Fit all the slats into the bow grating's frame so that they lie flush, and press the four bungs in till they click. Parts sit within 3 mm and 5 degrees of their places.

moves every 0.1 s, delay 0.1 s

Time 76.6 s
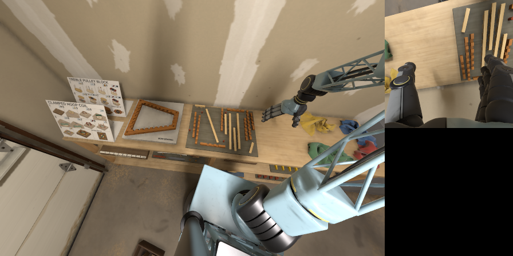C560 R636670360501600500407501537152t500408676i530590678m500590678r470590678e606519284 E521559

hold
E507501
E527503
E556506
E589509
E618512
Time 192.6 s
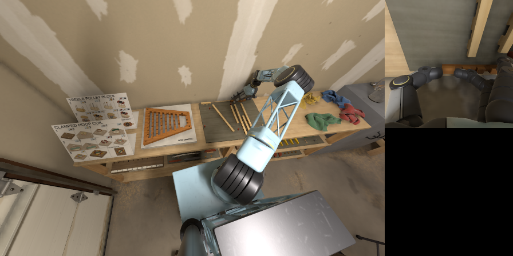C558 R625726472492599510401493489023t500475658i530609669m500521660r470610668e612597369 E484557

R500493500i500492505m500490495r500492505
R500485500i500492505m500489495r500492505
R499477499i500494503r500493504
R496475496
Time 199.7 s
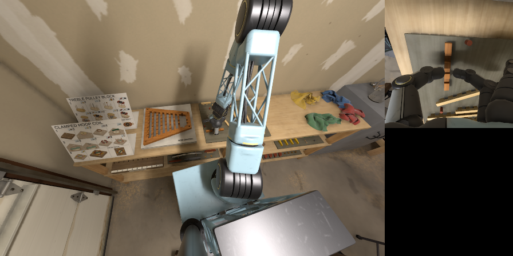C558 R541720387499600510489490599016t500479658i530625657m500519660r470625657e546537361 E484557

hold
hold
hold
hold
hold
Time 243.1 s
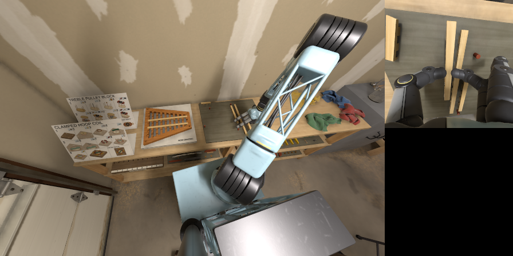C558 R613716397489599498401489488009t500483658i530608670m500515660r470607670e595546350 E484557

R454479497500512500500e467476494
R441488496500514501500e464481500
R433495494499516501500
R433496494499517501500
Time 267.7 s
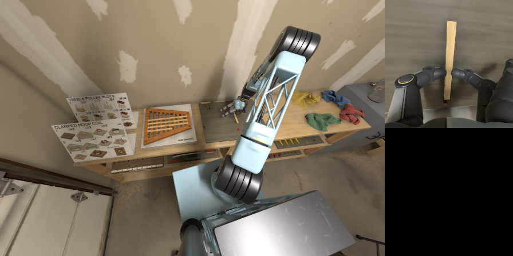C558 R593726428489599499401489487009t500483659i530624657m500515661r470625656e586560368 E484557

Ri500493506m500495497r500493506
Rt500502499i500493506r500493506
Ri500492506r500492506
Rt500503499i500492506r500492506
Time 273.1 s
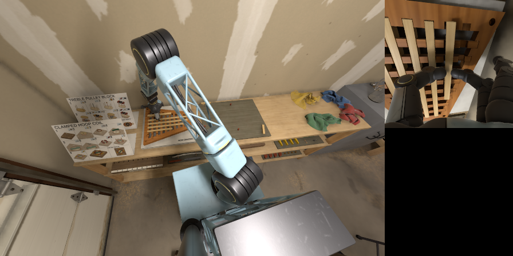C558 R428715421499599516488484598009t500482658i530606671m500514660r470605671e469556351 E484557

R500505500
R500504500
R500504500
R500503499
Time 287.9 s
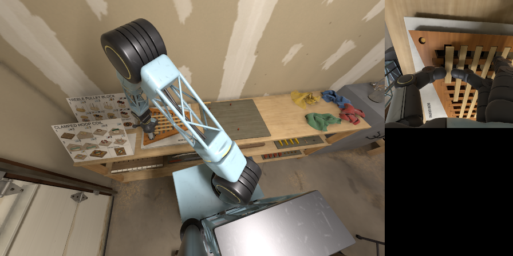C558 R424715375499600509487491599009t500483658i530606671m500514660r470605671e463544332 E484557

R501505500
R500504500
R500504500
R500503500
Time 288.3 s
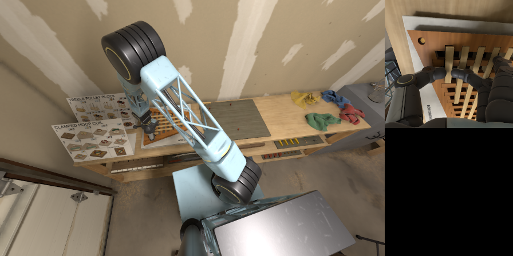C558 R424717375499600509487491599009t500483658i530606671m500514660r470605671e462546332 E484557

R501502499
R501501498
hold
R500501500
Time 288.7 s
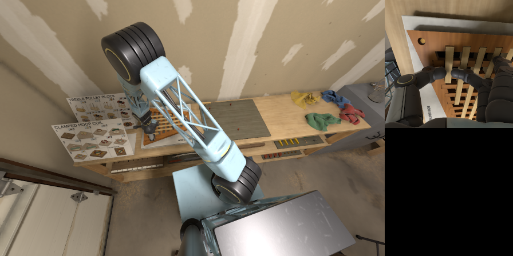C558 R424718374499600509487491599009t500483658i530606671m500514660r470605671e461546332 E484557

hold
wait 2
Rt500502499m500498499
Rt500501500m500499500
Rt500499500m500501500
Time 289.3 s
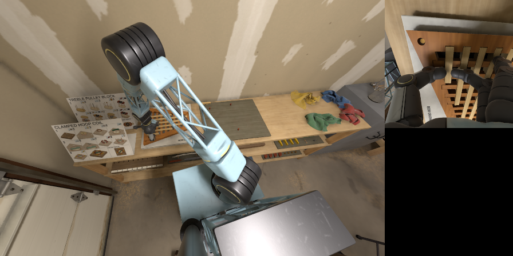C558 R424718374499600509487491599009t500483658i530606671m500514660r470605671e461546332 E484557

hold
Rt500498500m500502500
Rt500497500i500508495m500503500r500508495
Ri500513491r500513491
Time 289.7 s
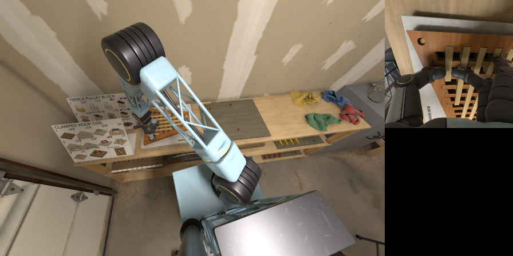C558 R424718374499600509487491599011t500481658i530606671m500516660r470605671e461546332 E484557

Ri500515489r500514490
R500497500i500511491r500512491
R501489500i500507494r500508494
R506481504500498500500i500504496r500505496
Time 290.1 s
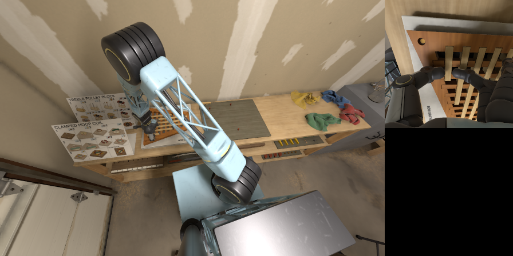C558 R424717374499600509487491599015t500480658i530621660m500518660r470621660e461546332 E484557

R515474513500494499500i500503498
R527476523499489498500t500498500m500503500r500501499
R538484532499484498500t500494500m500507500
R546493538499480498500t500491500m500510500
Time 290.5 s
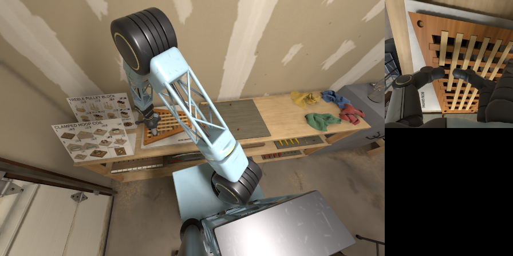C558 R431708381500600509476492597017t500479658i530625656m500519660r470624657e470540333 E484557

R548495541499479498500t500488501m500511500
R548495541500479498500t500487501m500512500
R549496541500479498500t500488505m500512505
R550497542500479498500t500488510m500512511
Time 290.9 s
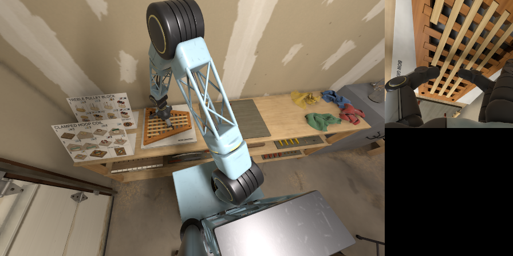C558 R451706397500600508448493585042t500467659i530624657m500532660r470624657e487538346 E484557

R552497544500479498500t500488514m500512515e548503528
R553497544501478498500t500488513m500511513e549504526
R554498543501477498500t500488509m500510508e549506524
R553499544502477498500t500488504m500510503e548508522
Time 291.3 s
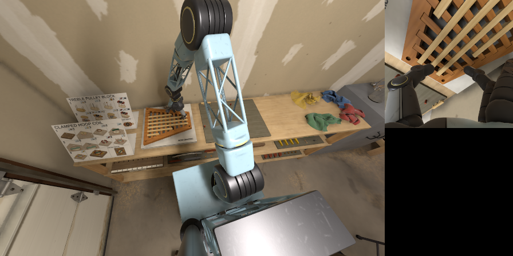C558 R473705415501600509423495564073t500452673i530624657m500548676r470624657e506539357 E484557

R553500544502478498500t500489501m500510501
R553501544502478498500t500490500m500510500
R554503544502478498500
R554504544502477498500
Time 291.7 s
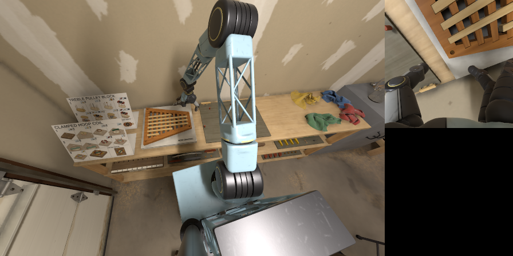C558 R495705433501599511407497535098t500438676i530624657m500559678r470624657e527543366 E484557

R553506544502477499500
R552506544503478499500
R551506542503479499500
R546507538503481499500
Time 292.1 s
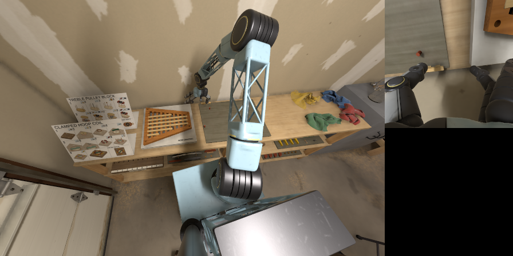C558 R518707451499599514400499503101t500437676i530624657m500561678r470624657e549551372 E484557

R535514528502486500500
R522522517502491500500
R509522508501495500500
R502517503
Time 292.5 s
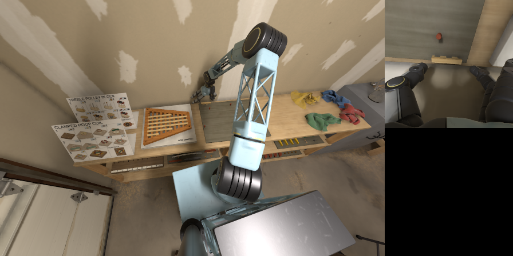C558 R531714461497599515401499484102t500436676i530624657m500561678r470624657e564562377 E484557

R500510500
hold
hold
hold
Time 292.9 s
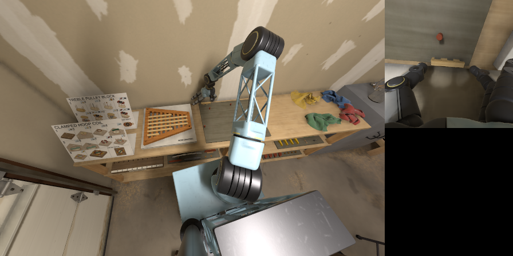C558 R531718462497599515401499484102t500436676i530624657m500561678r470624657e564565379 E484557

hold
R500505500
R500509500
R500513501
R500513501
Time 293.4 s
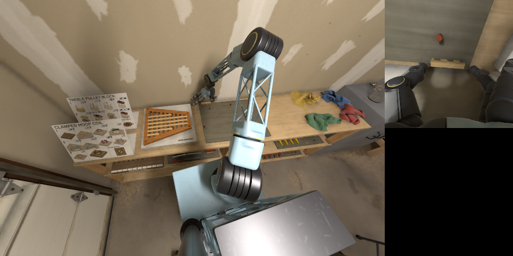C558 R531720462497599515401499484102t500436676i530624657m500561678r470624657e564566380 E484557

R500511501
R500508500
hold
hold
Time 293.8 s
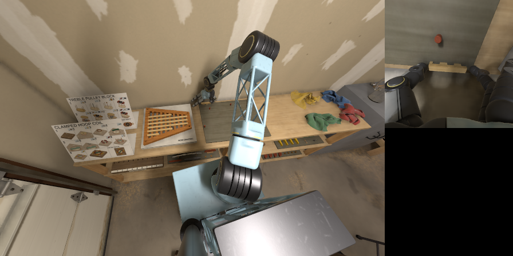C558 R531724462497599515401499484102t500436676i530624657m500561678r470624657e563569381 E484557

hold
Rt500504500m500499500
Rt500507500m500495500
Rm500492500
Rm500490500
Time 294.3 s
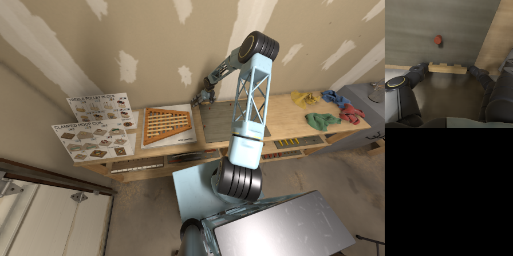C558 R531724462497599515401499484096t500440676i530624657m500559678r470624657e563569382 E484557

Rt500506500m500495500
Rt500497500m500499500
Rt500501500i500499501m500495500r500498502
Rt500503500i500494505m500491500r500493506
Ri500490508
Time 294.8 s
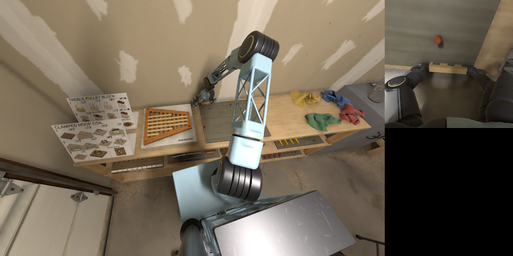C558 R531724462497599515401499484090t500441676i530624658m500554678r470624658e563569382 E484557

Rt500507499m500491499r500492506
Ri500492506m500491499r500492506
Rt500507500i500492505r500492506
Ri500492505r500492505
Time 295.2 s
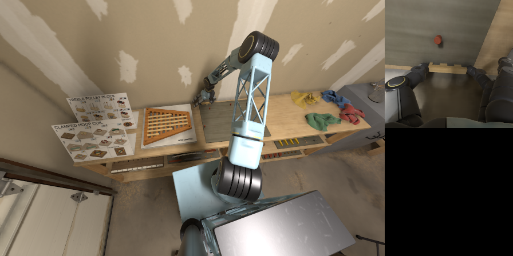C558 R531725462497599515401499484088t500442676i530614666m500553678r470614666e563569382 E484557

Ri500492505r500492505
Ri500492505r500492505
Ri500492505r500492505
Ri500493504r500493504
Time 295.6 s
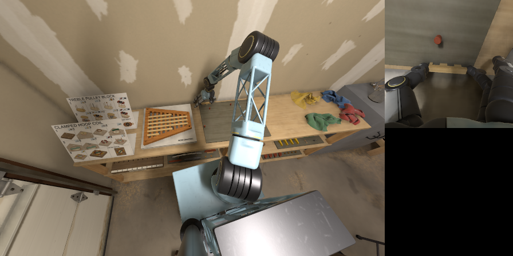C558 R531725462497599515401499484088t500442676i530604672m500553678r470605672e563569382 E484557

R500499500
R500494500
R500488499r500498501
R500481498
